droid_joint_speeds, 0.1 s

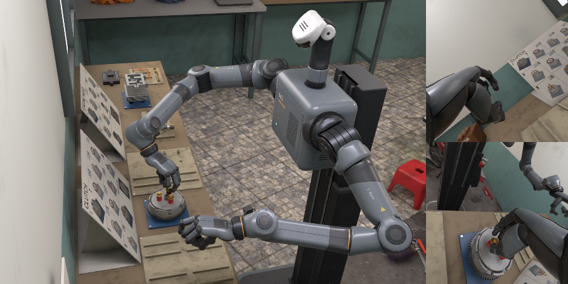R joints 65 46 -66 86 118 -80 -86, 515 -69 97, -4 5 -100, -67 74 6, 18, tips 17 30 123, 25 64 125, 6 65 124, -13 40 66. L joints -24 56 -3 129 -6 -19 57, 529 306 198, 64 -12 -76, -74 14 -66, 13, tips 17 -26 108, 26 -67 110, 6 -44 75, -13 -40 67. Torso joints 711. Base. Camera 731 1221 1154, -23 -80 -55, -97 25 4

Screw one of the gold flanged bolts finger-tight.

[0.18, -0.48, -0.05, -0.56, -0.12, -0.83, -1.01, 0.89, 0.002, 0.020, -0.003, -0.001, -0.022, -0.002, 0.000, -0.016, -0.002, 0.000, 0.000, 0.000, 0.01, 0.00, -0.01, 0.01, -0.01, -0.02, 0.00, 0.86, 0.000, 0.000, 0.000, 0.000, 0.000, 0.000, 0.000, 0.000, 0.000, 0.000, 0.000, 0.000, -0.001, 0.000, 0.000, 0.00]
